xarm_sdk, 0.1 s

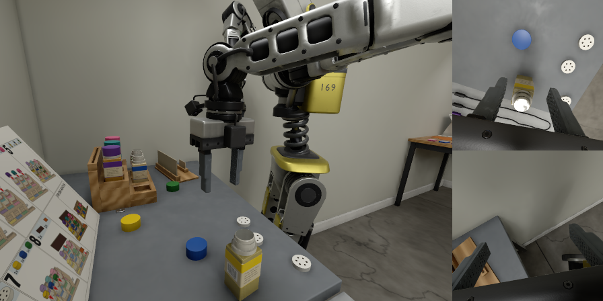R 254 -164 253, 12 -64 -76, -98 -19 0, 110. L 240 404 188, 1 -2 -100, -79 -62 0, 56. Base. Camera 219 773 344, 3 -97 -25, -100 -5 4
right.set_servo_cartesian([254.3, -164.3, 252.5, 179.7, -40.5, -78.7])
right.set_gripper_position(850)
left.set_servo_cartesian([239.7, 404.0, 187.7, 179.9, -1.1, -52.0])
left.set_gripper_position(432)
base.move(0.0, 0.0, 0.0)

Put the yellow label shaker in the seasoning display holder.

right.set_servo_cartesian([254.4, -164.2, 252.6, 179.8, -40.5, -78.7])
left.set_servo_cartesian([215.5, 430.0, 188.2, 180.0, -0.3, -51.6])
